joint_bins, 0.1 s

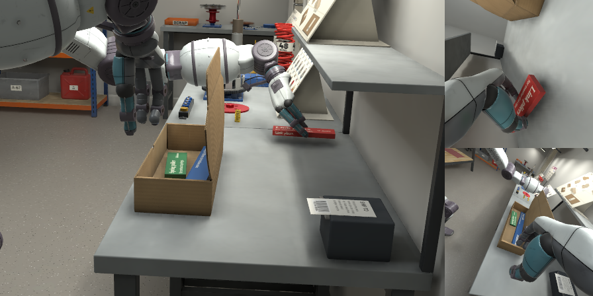R joints 85 70 -47 109 109 -76 -48, 629 -331 965, 1 0 -100, 18 98 0, 56, tips 21 20 153, 30 96 155, 6 96 154. L joints 80 30 -21 52 80 -69 -117, 984 362 780, 64 -4 -77, 6 100 0, 31, tips 22 -22 153, 22 -91 154, 9 -55 79. Torso joints 390. Base. Camera 814 -1326 1221, -4 96 -29, 100 5 4

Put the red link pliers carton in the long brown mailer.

128 128 128 129 128 128 129 121 128 128 128 128 128 128 128 128 128 116 135 132 151 128 130 144 34 128 128 128 128 128 128 128 128 128 128 128 128 128
